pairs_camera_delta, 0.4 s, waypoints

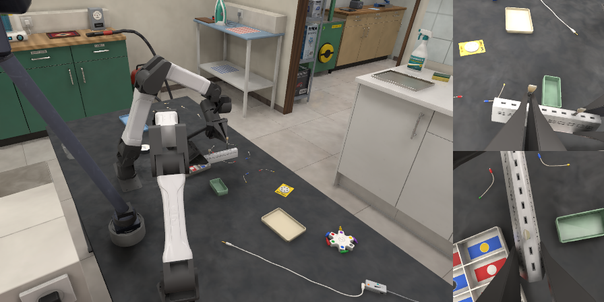R -81 31 1155, 45 61 65, 42 50 -76, 27. L -2 -42 1158, 35 88 -34, -91 22 -35, 4. Camera 727, 3 -85 -53

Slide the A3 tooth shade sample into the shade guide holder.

R: position x=+0 y=+0 z=+0 grip=-5 | L: position x=+0 y=+3 z=+1 rotation rx=-0.7 ry=-0.1 rz=+0.0 grip=-1
